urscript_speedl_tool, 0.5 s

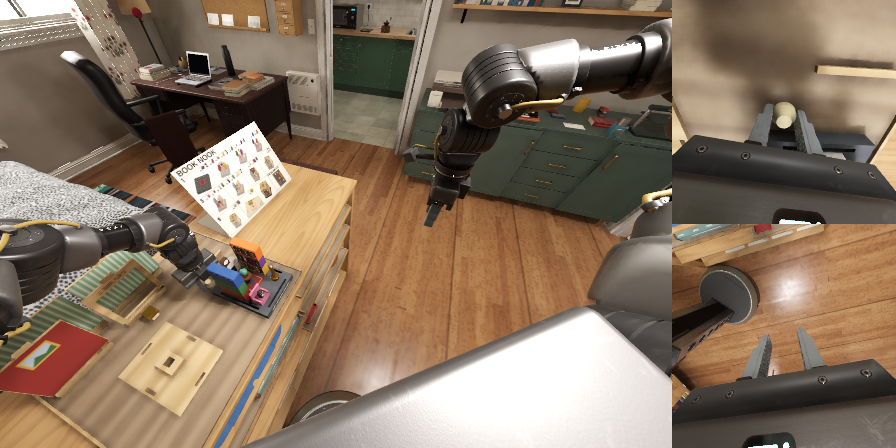R 226 397 386, 0 100 0, 38 0 93, 37. L -416 695 364, 0 100 0, 52 0 85, 30. Base. Head -18 48. Camera 718, 0 74 67, 100 0 0

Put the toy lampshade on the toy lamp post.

speedl(in_tool([0.000, 0.000, 0.000, 0.00, 0.00, 0.00]), a=5) # right
rq_move(170) # right
speedl(in_tool([0.001, 0.001, -0.040, 0.00, 0.00, 0.00]), a=5) # left
rq_move(254) # left
set_base([0.000, 0.000, 0.000])
set_head([0.00, 0.00])
